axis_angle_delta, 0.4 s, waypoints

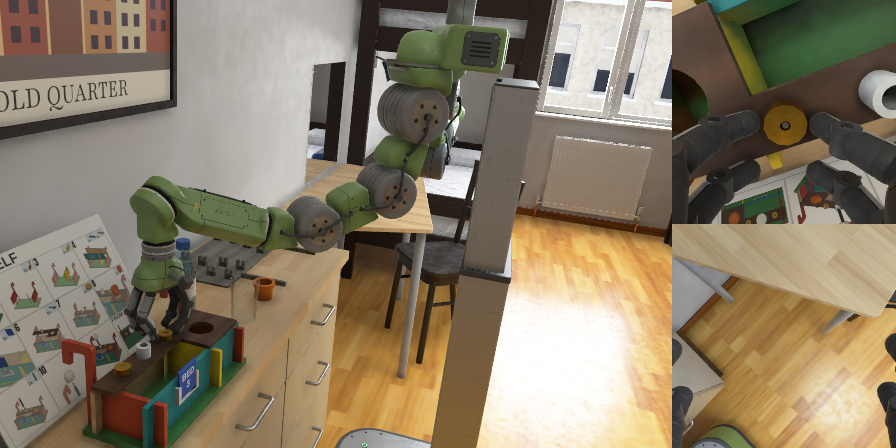R 161 -721 225, 34 -28 -90, -71 -71 -5, 126, tips 18 -74 147, 18 74 147, -18 74 147, -18 -74 147. L 463 520 114, -1 0 -100, 40 92 0, 31, tips 18 24 146, 18 -24 146, -18 -24 147, -18 24 146. Base. Camera -92 1393 686, 24 -92 -32, -96 -28 9

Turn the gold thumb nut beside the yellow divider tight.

right position: 0.0 0.0 0.0; rotation: 0.22 0.25 0.94 0.6; thumb: 0.0 0.0 0.0; index: 0.0 0.0 0.0; middle: 0.0 0.0 0.0; ring: 0.0 0.0 0.0
left position: 0.0 0.0 0.0; gripper: 1.9; thumb: 0.0 -0.4 0.0; index: 0.0 0.7 0.0; middle: 0.0 0.9 0.0; ring: 0.0 -0.7 0.0
base: 0.0 0.0 0.0
